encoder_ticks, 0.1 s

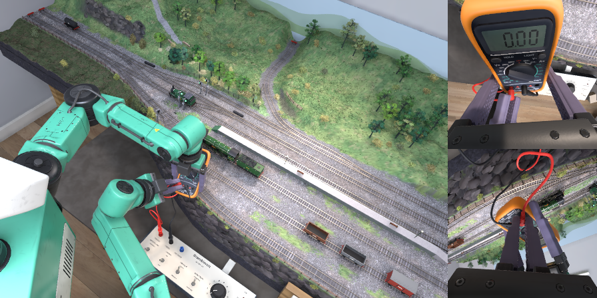R joints 73 -10 -100 104 22 -79 116, 372 272 128, 60 48 -63, -26 87 42, 8. L joints 67 77 -64 125 88 -96 -73, 409 287 104, 0 0 -100, 86 -51 0, 69. Torso joints 819. Camera 339 -249 936, 18 61 -77, 98 -18 9
2879,1930,914,3226,2296,1154,3366,8,2812,2920,1324,3474,3046,953,1217,69,819

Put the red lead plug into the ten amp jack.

2876,1929,911,3218,2293,1164,3366,0,2814,2918,1326,3476,3051,949,1222,60,819
